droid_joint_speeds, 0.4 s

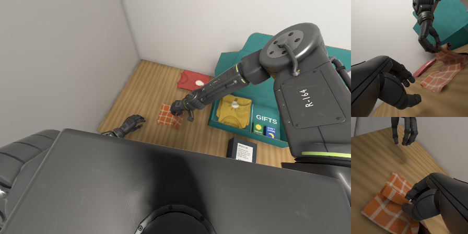R joints 95 1 -145 98 11 -8 87, 392 55 886, -1 -6 -100, 14 99 -6, 0, tips 14 37 102, 17 49 105, 3 48 104, -11 44 103, -23 46 92. L joints -44 41 -4 107 -10 26 37, 309 239 873, 54 -40 -74, -65 37 -67, 23, tips 13 -21 105, 18 -57 106, 3 -57 105, -11 -58 102, -24 -59 92. Torso joints 844. Base. Camera 111 12 1491, 40 7 -91, 18 -98 0

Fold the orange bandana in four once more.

[-0.01, -0.29, -0.01, -0.27, 2.17, 0.03, -1.92, 1.00, 0.000, 0.000, 0.000, 0.000, 0.000, 0.000, 0.000, 0.000, 0.000, 0.000, 0.000, 0.000, 0.000, 0.000, 0.000, -0.01, 0.01, 0.01, 0.03, 0.00, -0.02, 0.00, 0.71, 0.000, 0.000, 0.000, 0.000, 0.000, 0.000, 0.000, 0.000, 0.000, 0.000, 0.000, 0.000, 0.000, 0.000, 0.000, -0.005, 0.000, 0.000, 0.000]
